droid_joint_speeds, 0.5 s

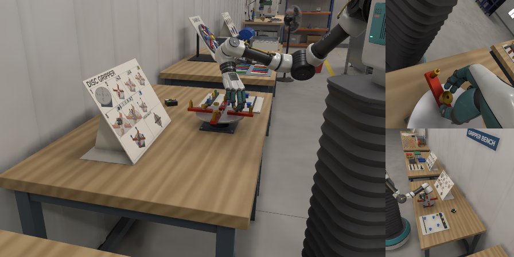R joints 17 40 92 80 -111 -87, 386 -358 912, 0 0 -100, -22 98 0, 31, tips 15 24 124, 24 70 125, 6 70 126, -10 41 66, -21 39 60. Torso joints 412. Base. Camera 680 933 1327, -8 -93 -36, -100 9 1

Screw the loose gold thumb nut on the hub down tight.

[0.00, 0.00, 0.01, -0.01, 0.00, 0.00, 0.79, 0.000, 0.010, 0.000, 0.000, -0.008, 0.000, 0.000, -0.012, 0.000, 0.000, 0.000, 0.000, 0.000, 0.000, 0.000, 0.000, 0.000, 0.000, 0.000]
